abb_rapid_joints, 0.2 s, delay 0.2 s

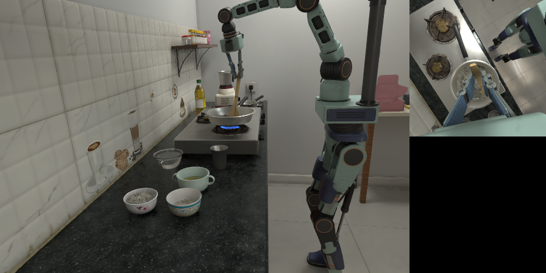R joints -46 29 -54 83 12 86 -83, 492 29 368, -14 -18 -97, -96 26 9, 20. Torso joints 444. Base. Camera 333 1489 501, 22 -93 -29, -97 -21 -6
MoveAbsJ [-45.8,29.2,-53.7,83.1,12.0,86.4,-82.8], vmax, fine, tool0;
g_MoveTo 20.2;
Set_torso [444.2];
Set_base [0.0,0.0,0.0];

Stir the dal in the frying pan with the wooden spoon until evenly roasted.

MoveAbsJ [-47.8,29.8,-56.9,83.1,8.9,79.5,-76.1], vmax, fine, tool0;
g_MoveTo 0.0;
Set_base [0.0,0.1,0.0];
